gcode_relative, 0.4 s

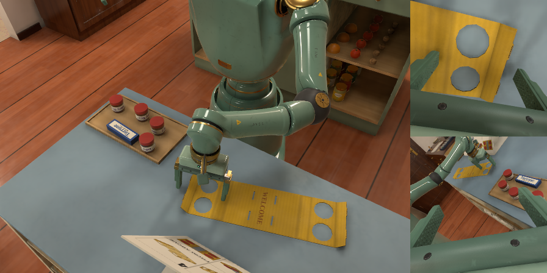R 373 -223 1094, 41 85 -34, 78 -52 -36, 110. L 625 281 804, 15 -2 -99, 39 -92 8, 110. Base. Camera 993 640 1568, -50 -45 -74, -64 77 -4

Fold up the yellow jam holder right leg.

T2 G91 G1 X-2.0 Y4.2 Z-2.1 A0.3 B7.6 C-0.8 S109.6
